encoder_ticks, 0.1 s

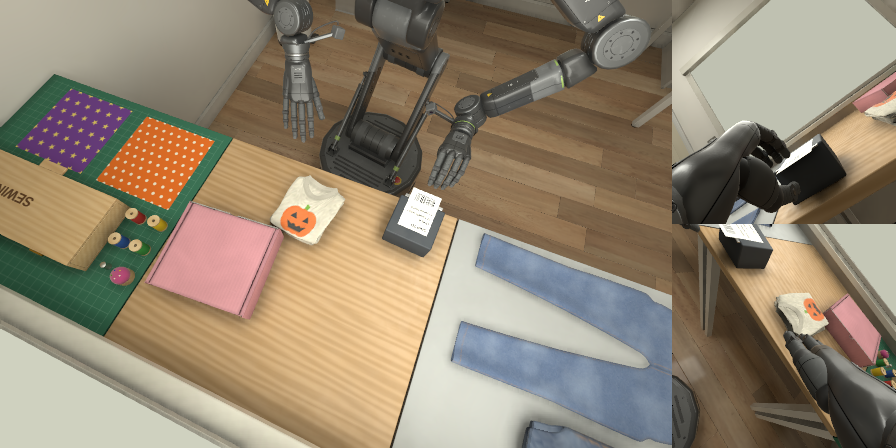R joints 84 35 -109 120 47 -60 66, 372 -55 103, -14 -9 -99, 82 54 -17, 29, tips 55 104 74, 27 143 96, 5 153 102, -17 145 98, -40 123 85. L joints -5 68 -54 114 -74 -65 129, 378 344 80, 79 8 -61, -61 -6 -79, 34, tips 15 -23 124, 21 -71 125, 5 -72 125, -12 -72 122, -28 -74 109. Torso joints 326. Base. Camera 845 351 779, -30 -21 -93, -54 84 -1
3005,2445,808,3410,2582,1371,2794,29,55,104,74,27,143,96,5,153,102,-17,145,98,-40,123,85,1991,2821,1434,3349,1209,1303,3518,34,15,-23,124,21,-71,125,5,-72,125,-12,-72,122,-28,-74,109,326,0,0,2048

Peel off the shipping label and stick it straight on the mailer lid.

3005,2444,808,3409,2582,1371,2795,29,56,104,74,27,144,97,5,153,101,-17,145,97,-40,123,85,1993,2802,1433,3323,1171,1291,3541,33,15,-24,124,21,-71,125,4,-71,125,-12,-71,122,-28,-73,109,326,0,0,2048
